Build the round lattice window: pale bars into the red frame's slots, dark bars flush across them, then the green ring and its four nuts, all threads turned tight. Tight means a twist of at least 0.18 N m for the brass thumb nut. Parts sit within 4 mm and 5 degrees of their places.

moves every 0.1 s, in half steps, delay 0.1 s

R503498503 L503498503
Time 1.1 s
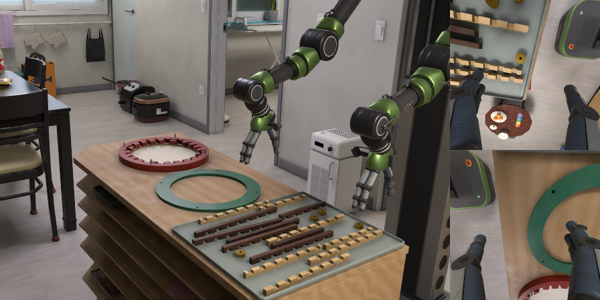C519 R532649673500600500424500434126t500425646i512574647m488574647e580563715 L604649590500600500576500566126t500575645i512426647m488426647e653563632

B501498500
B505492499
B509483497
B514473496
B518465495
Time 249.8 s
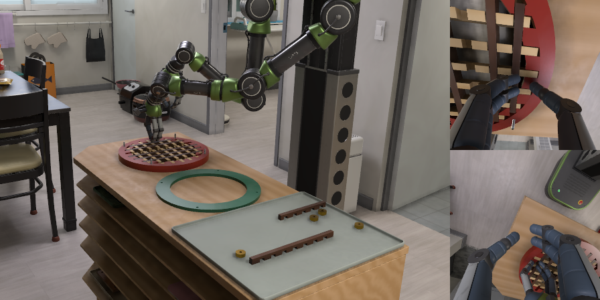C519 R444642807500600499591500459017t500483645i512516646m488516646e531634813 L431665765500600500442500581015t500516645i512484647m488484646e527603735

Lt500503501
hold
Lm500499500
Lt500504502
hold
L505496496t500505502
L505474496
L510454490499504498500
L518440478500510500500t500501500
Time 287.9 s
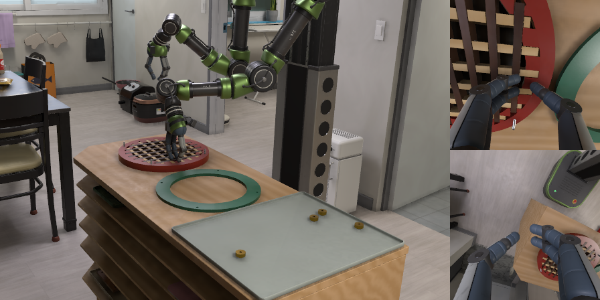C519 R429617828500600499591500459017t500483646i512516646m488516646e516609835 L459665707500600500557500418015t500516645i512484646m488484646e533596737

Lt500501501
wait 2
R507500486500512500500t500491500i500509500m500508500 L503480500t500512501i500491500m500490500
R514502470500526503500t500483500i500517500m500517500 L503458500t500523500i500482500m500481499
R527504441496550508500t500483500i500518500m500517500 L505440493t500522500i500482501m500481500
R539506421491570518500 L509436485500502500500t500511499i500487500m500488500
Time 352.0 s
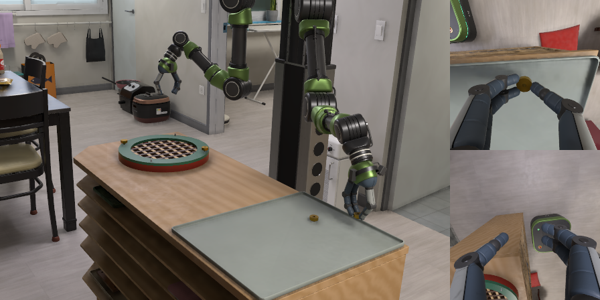C519 R436640861500600500583501555054t500464646i512535646m488535647e516628834 L592658598500600499542500409015t500516644i512482647m488486645e580615700

L398458631503518500500t500487495
L388470641503520500500
L385482647503520500500
L385488647503520500500
L386494648501520502500
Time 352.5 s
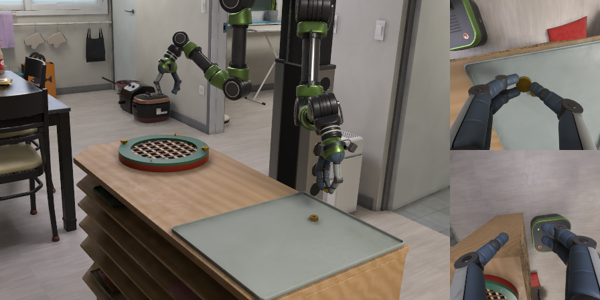C519 R436640861500600500583500555054t500464646i512535646m488535647e516628834 L573653622500600500532500405015t500516644i512482647m488486645e575625723

L388496647501520502500
L385496647501520502500
L387496645503520500500
L387496645504520502500
L387496645504520502500
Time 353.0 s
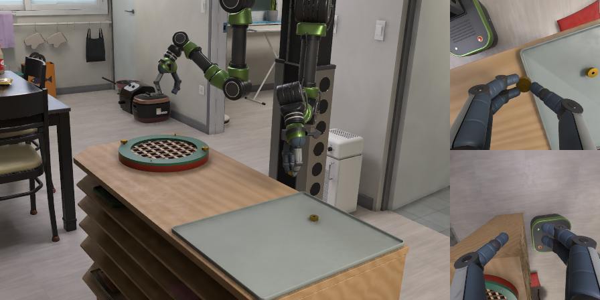C519 R436640861500600500583500555054t500464646i512535646m488535647e516628834 L550651651500600500518500402015t500516644i512482647m488486645e576628744

L387498645504520502500
L387498645501520502500
L387498645501520502500
L387496645501520502500t500488496m500508498
L387496645504520502500
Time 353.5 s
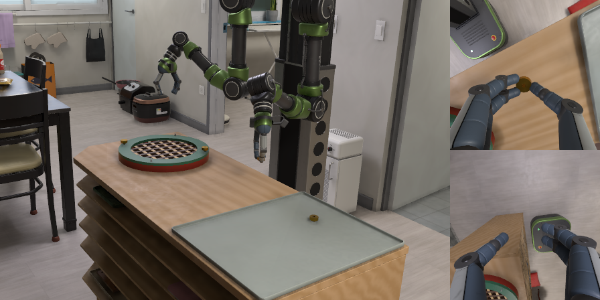C519 R436640861500600500583500555054t500464646i512535646m488535647e516628834 L527651680500600501505501400015t500516644i512482647m488486645e584627753

L385496644504520502500
L385498644504520502500
L384498645503520500500t500488496i500514495m500506498
L385498647503520500500t500489496m500505498
L384496645503520500500
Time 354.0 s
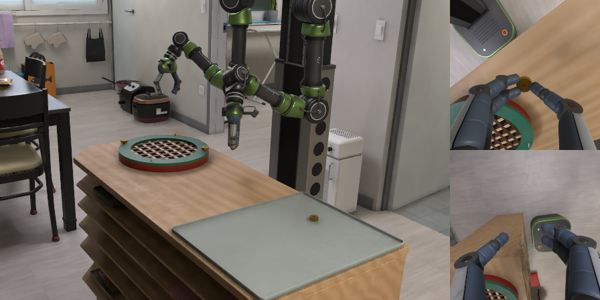C519 R436640861500600500583500555054t500464646i512535646m488535647e516628834 L505650708501600502491502400015t500517644i512483647m488486645e581628747

L385496647501520502500t500490497i500513495
L384496648503520500500m500504498
L384496648503520500500t500491497
L384496648504520502500i500512495
L385496647504520502500
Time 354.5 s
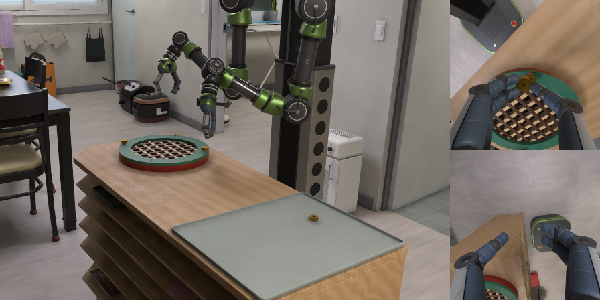C519 R436640861500600500583500555054t500464646i512535646m488535647e516628834 L482650737501600503477503403015t500517645i512483647m488486645e562626748

L385496647501520502500
L385494644501520502500
L390494640501520502500
L408492618503518500500
L430490591
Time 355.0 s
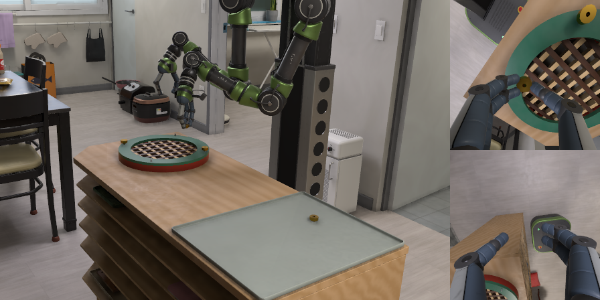C519 R436640861500600500583500555054t500464646i512535646m488535647e516628834 L458649768502600503463504407015t500517645i512483646m488486645e541620758

L459492554501508502500
L480496527
L494500508
L498502501
L500502500501500502500
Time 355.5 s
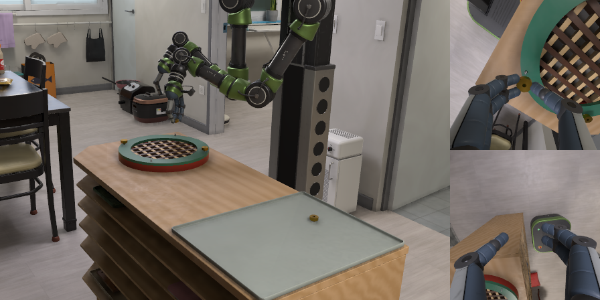C519 R436640861500600500583501555054t500464646i512535646m488535647e516628834 L452648775502600503460504408015t500517645i512483646m488486645e536617761

hold
L503500500
hold
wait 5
L506498498
L507498496
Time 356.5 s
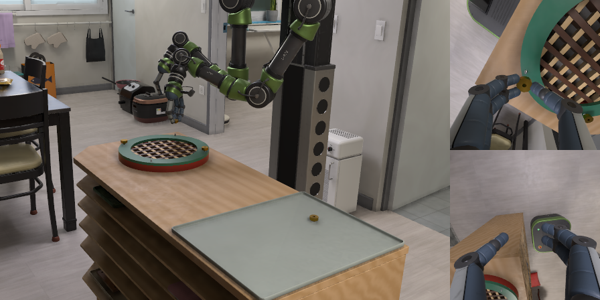C519 R436640861500600500583501555054t500464646i512535646m488535647e516628834 L452649775501600504460504408015t500517645i512483646m488486645e536617761

hold
hold
hold
hold
L500518500
L500536500
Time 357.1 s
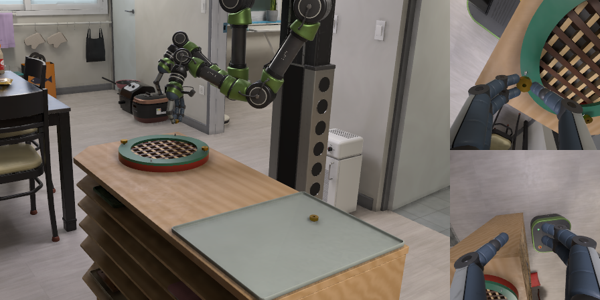C519 R436640861500600499583501555054t500464646i512535646m488535647e516628834 L452650774501600504460504408015t500517645i512483646m488486645e537617761

L500548500
L502546499
L503536500
L503526500
L503516500
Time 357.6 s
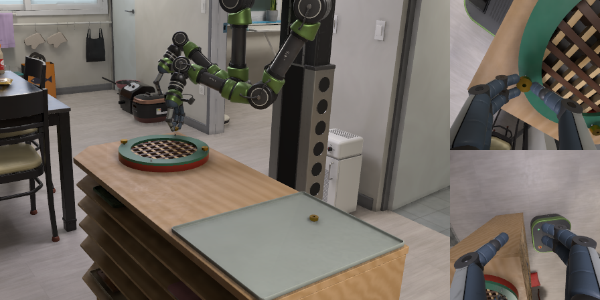C519 R436640861500600500583501555054t500464646i512535646m488535647e516628834 L452658774501600504460504408015t500517645i512483646m488486645e538618760

hold
hold
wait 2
L502500499
L502502499
L502506499
